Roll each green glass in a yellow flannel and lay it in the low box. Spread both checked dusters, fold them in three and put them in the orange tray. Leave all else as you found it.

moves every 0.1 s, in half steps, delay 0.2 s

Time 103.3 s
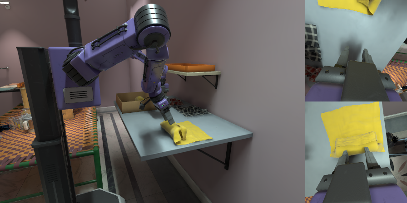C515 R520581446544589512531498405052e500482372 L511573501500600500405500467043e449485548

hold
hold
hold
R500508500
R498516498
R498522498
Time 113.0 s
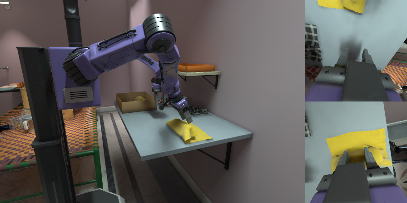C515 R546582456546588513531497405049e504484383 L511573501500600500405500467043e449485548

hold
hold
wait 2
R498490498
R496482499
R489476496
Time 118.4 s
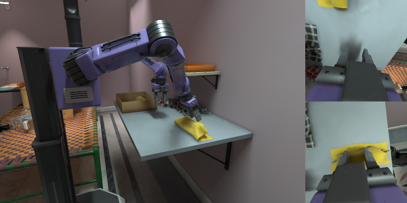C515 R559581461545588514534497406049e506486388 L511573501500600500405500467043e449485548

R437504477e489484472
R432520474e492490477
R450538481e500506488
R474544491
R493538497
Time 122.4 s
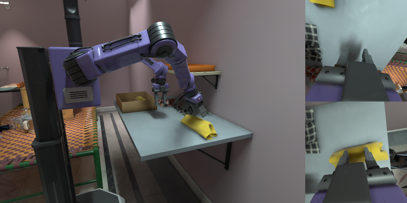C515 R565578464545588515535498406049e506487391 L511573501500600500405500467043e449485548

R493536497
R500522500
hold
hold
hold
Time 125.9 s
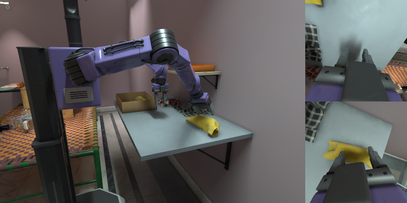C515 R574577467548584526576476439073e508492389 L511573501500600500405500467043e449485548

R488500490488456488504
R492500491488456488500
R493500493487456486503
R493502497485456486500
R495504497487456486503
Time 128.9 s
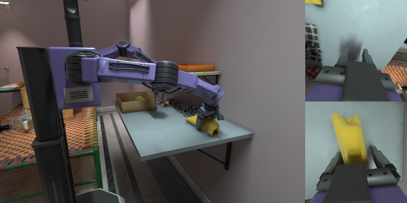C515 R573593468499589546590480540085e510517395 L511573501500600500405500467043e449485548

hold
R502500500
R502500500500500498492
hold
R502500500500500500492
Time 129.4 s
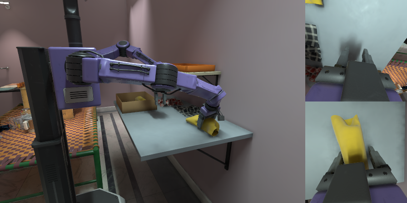C515 R574593468498589546590481540069e510518397 L511573501500600500405500467043e449485548

hold
R500500500500500500492
hold
hold
hold
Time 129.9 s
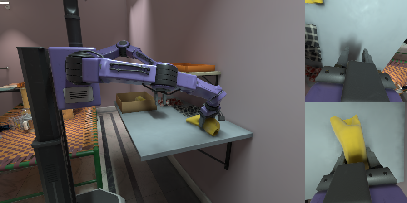C515 R574593468498589546590481540059e510518397 L511573501500600500405500467043e449485548

R500500502500500500492
R500496500 L498496509
R498490500 L492490522
R496478501 L482482544
R492464499 L474474566e457488551
R482448499500502500500 L464470582e444488561
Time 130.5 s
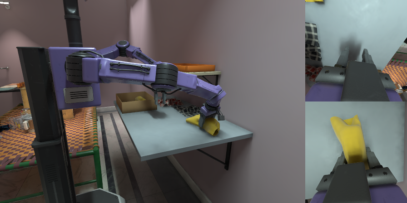C515 R574592468498589546590481540058e510517396 L510572504500600500405500467043e448484550

R466436502498506502500 L462466590e437490565
R447422508499510504500 L460468593
R425414512499512504500 L462470592
R410414521499512504500e487432441 L462474592
R401424526499512504500 L461476595
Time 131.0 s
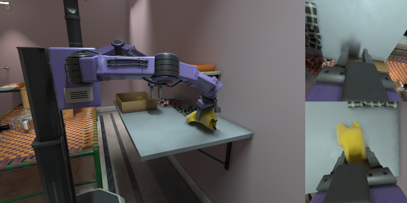C515 R567579469500589545592482536058e510507387 L503566521500600500405500467043e435482562

R401442535499512506500 L461480595e432508549
R408458539499516506500 L461486595
R413472547499518506500 L461490595500502500500
R416480550499518504500 L461490595500504500500
R414484554499518504500 L461492595500506500500
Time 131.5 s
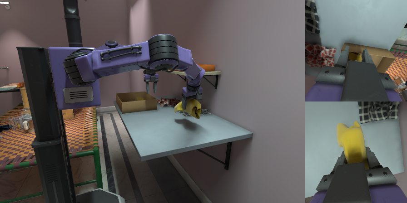C515 R548568476502589545595485526058e507495381 L495562540500600500405500468043e421483572

R415484558501518504500 L458492593500506502500
R415484567501520504500e494456546 L456494594500506502500e434526528
R415486571501520504500 L454494592502506502500
R415488577499520504500 L454494592502506500500
R413490581499518504500 L452494592502506500500
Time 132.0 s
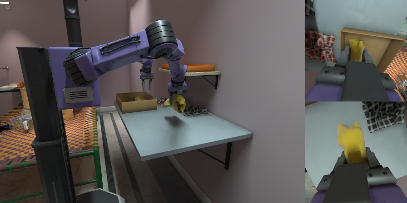C515 R531565488505590544598488513058e506486389 L487560560500600499404500472043e407487579

R412490587501518504500 L450496593500506500500
R413492591501520504500e475460598 L450496593500508500500
R414492595501520504500 L450498593
R413494602501520504500 L450498593500506502500
R421496598501518504500 L453500584502506502500
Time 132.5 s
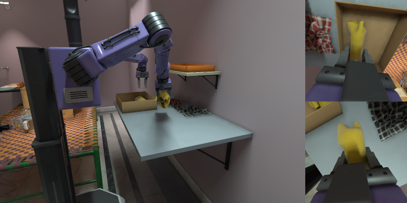C515 R515563504508590543600490501058e502477403 L478559576500600499403500476043e396491582

R434496585501514504500 L460498568
R454498559500510502500 L470498548502504500500
R475498531
hold
hold
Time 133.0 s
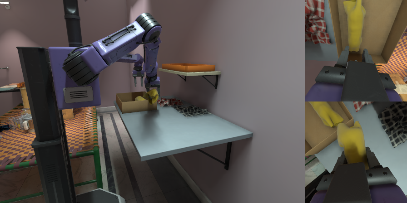C515 R501563522511590541599493490058e494473425 L469559592500600500402500479043e386497583

hold
R500498500 L500500500
hold
hold
hold
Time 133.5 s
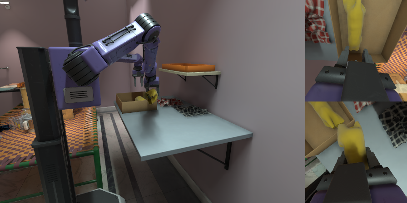C515 R501563522511590542599493490058e494473425 L469559592500600500402500479043e386497583

hold
B500500501
B501500503
B501500506
B502500509
B502500512
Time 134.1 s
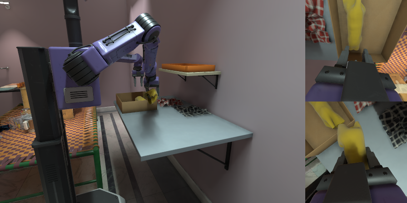C515 R500563523511590542599493490058e494473426 L468559593500600500402500479043e385497583

B503500514
B503500516
B504500517
B504500518
B504500518
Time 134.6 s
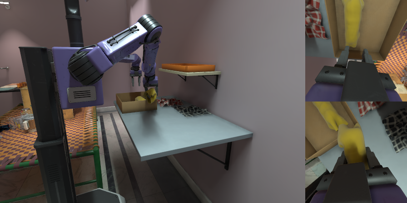C515 R498563528509590542600493495058e496473431 L463559596500600500403500474043e380497582

B504500518
B504500517
B504500517
B503500516
B503500514
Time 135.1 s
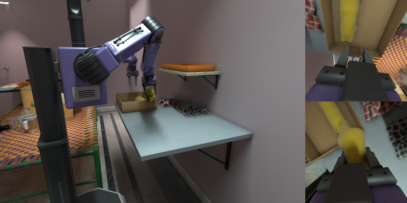C515 R495563535506590543600493501058e499473438 L455559601500600500405500468043e374497582

B502500512
B502500509
B501500507
B501500504
hold
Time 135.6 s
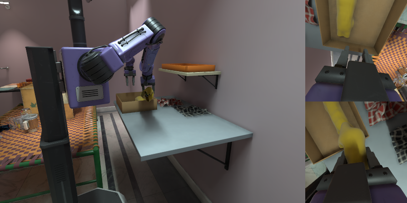C515 R492563539504590543600493505058e500473442 L450559603500600500406500465043e370497581

B501500502
B501500504
B502500507
B502500510
B503500513
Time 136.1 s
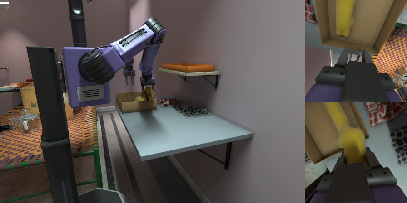C515 R492563540504590543600493506058e500473443 L449559604500600500407500464043e369497581

B503500515
B503500516
B503500517
B504500518
B504500519
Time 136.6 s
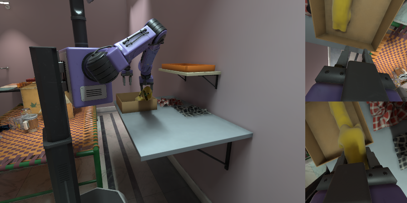C515 R488563545502590543599493511058e502473448 L443559607500600500409500459043e364497580

B504500518
B504500517
B504500516
B503500515
B503500513
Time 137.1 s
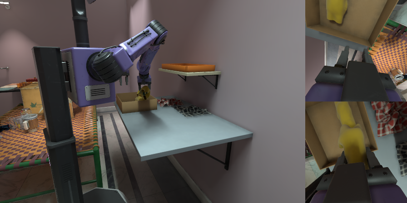C515 R484563551499590543598493517058e503473456 L435559610500600500411500454043e358497579

B502500511
B502500508
B501500505
hold
B500500502
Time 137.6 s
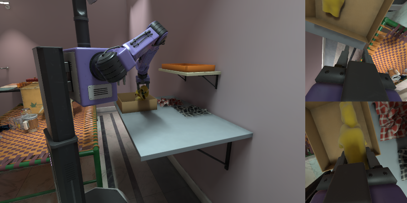C515 R481563555498590543597493521058e504473461 L429559612500600500413500450043e353497577

B501500503
B501500506
B502500509
B502500512
B503500514
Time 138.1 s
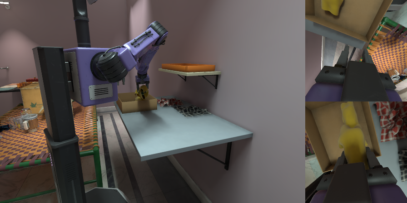C515 R480563557497590543597493523058e504473463 L427559612500600500414500449043e351497577

B503500515
B504500517
B504500518
B504500519
B504500518
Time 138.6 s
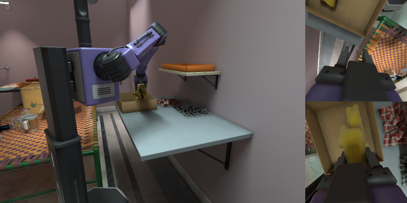C515 R475563562494590543596493528058e505473469 L420559615500600500417500444043e346497575

B504500518
B504500517
B503500516
B503500514
B502500512
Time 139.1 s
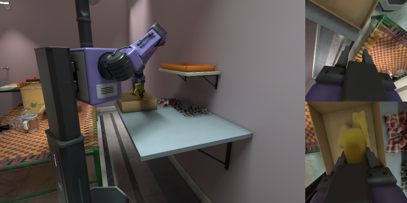C515 R470563567492590542594493534058e505473477 L411559616500600500421500439043e340497572

B502500509
B502500507
hold
B501500502
B500500503
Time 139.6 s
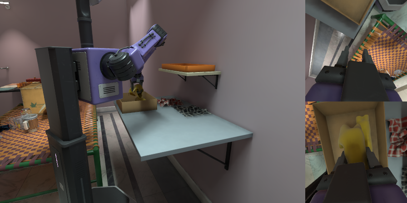C515 R467563569491590542593493536058e505473480 L407559617500600500423500437043e337497570

B501500505
hold
hold
hold
hold
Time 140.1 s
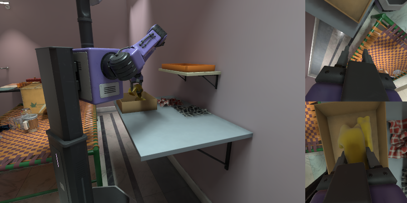C515 R466563570490590542592493537058e505473481 L405559617500600500423500436043e336497570

hold
hold
hold
hold
R483500507500502502500
R462502515499502504500
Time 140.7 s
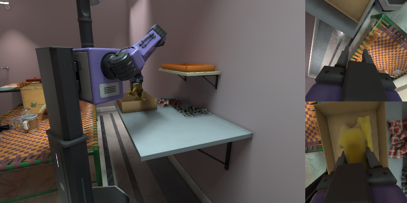C515 R466563570490590542592493537058e505473481 L405559617500600500423500436043e336497570

R437510524497504507500
R428520530496506509500
R440530525496506509500
R461540517498506509500
R481554508e488536525
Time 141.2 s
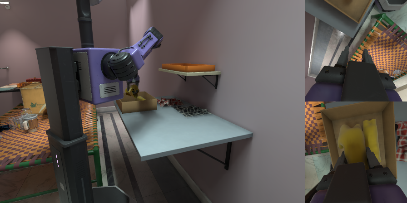C515 R457565574488591540594497535058e500475486 L405559617500600500423500436043e336497570

R492566503
R496570501
R498568500
R498564498
R495558497
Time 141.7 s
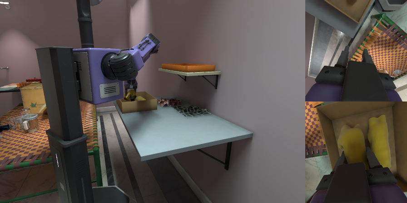C515 R453577576486591540594500533058e496482491 L406559617500600500423500436043e336497570

R493546495
R491538494
R484528493e492516510
R482522491e495514507
R480518491e499516506
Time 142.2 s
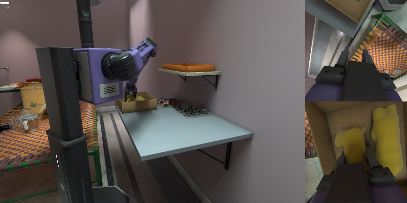C515 R451588575486591540594500533058e492488495 L406559617500600500423500436043e336497570

R482516493e499514504
R489512494
R493508497
hold
hold
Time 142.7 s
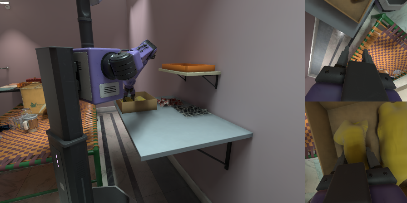C515 R448591574486590540594500533058e492490496 L406559617500600500423500436043e336497570

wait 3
R500504498498500500510
R500502498498500500513
hold
R500496500500500500508
hold
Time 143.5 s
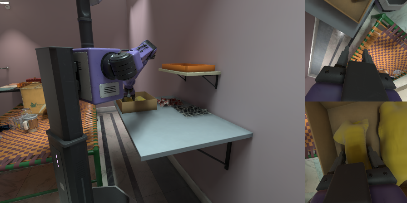C515 R448592574486591540594500533071e492490496 L405559617500600500423500436043e336497570

hold
R502496500
R502490498
R503480495
R504468491
